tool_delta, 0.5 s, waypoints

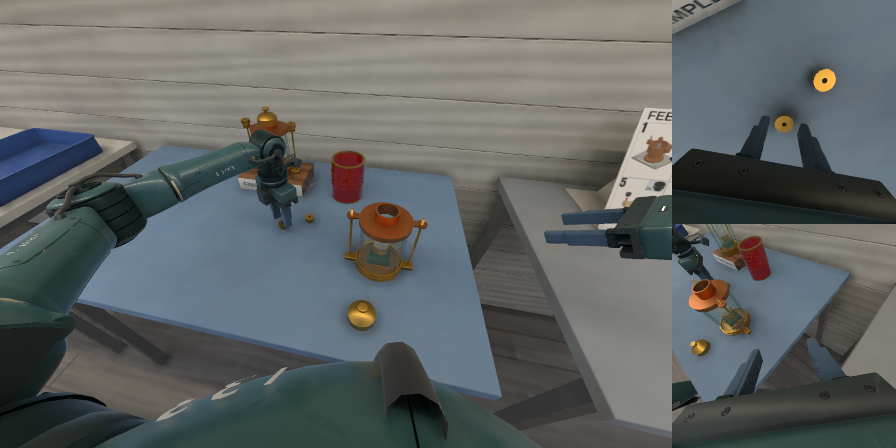R 392 295 296, -46 65 61, 80 0 60, 63. L -148 453 491, 0 100 -1, 71 -1 -71, 40. Base. Head 13 44. Camera 488, 0 70 72, 100 0 0

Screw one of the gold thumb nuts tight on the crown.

L500500517500500500478 B500500500
